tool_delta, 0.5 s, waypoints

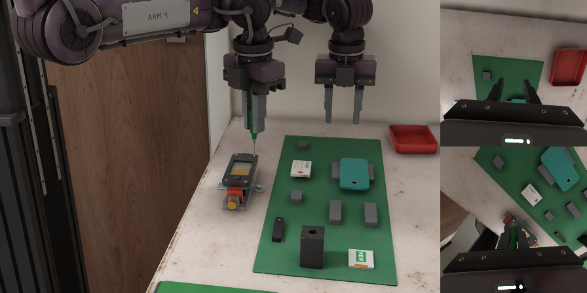R 46 394 931, 0 100 0, 62 0 -79, 13. L 224 431 1039, 0 100 0, 98 0 -20, 42. Base. Camera 496, -2 42 91, 100 4 0

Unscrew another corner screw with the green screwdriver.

R500500502500500543487 L500500500
